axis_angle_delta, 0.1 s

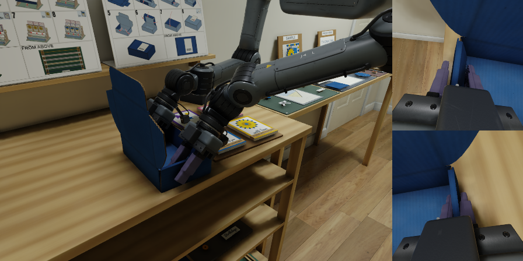R 580 -188 28, 68 -3 -74, -4 -100 1, 13. L 591 17 33, 68 -4 -73, -6 -100 1, 33. Base. Camera 913 476 423, -57 -69 -44, -78 62 3

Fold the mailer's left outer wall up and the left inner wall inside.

right position: -0.3 -0.2 -0.9; rotation: -0.23 -0.95 -0.21 1.1; gripper: 0.0
left position: 0.0 0.4 0.0; rotation: 0.80 0.07 0.60 0.6; gripper: 2.4
base: 0.0 0.0 0.0
